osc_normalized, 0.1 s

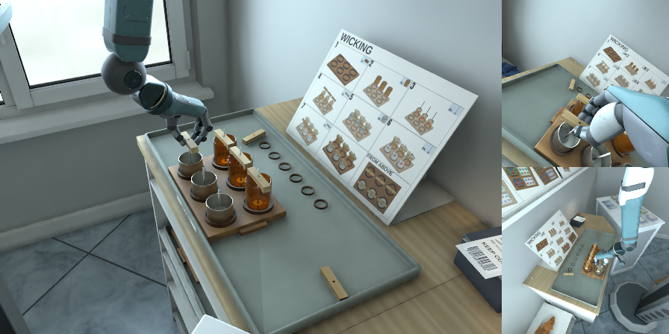R 397 231 116, -2 16 -99, 94 33 4, 11, tips 16 34 123, 21 60 125, 4 61 125. Camera 426 -598 627, 11 81 -58, 99 -13 0

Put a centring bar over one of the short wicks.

[-0.002, -0.005, -0.026, 0.004, 0.015, -0.011, 1.00, 0.000, 0.000, 0.000, 0.000, 0.000, 0.000, 0.000, 0.000, 0.000]
